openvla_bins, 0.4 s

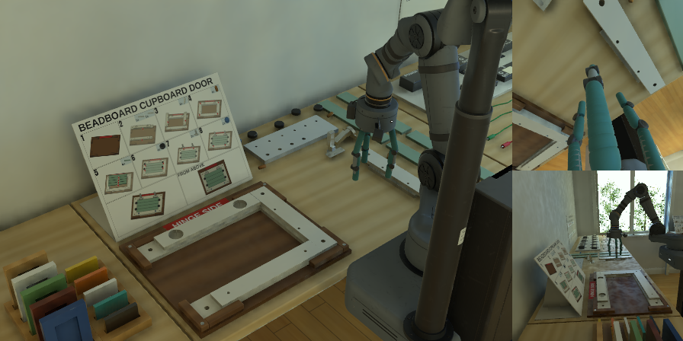R 294 -3 1819, -1 82 57, 79 -34 50, 84. Base. Camera 1906, 0 -82 -58

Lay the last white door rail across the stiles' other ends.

189 108 164 128 128 128 167 128 128 128
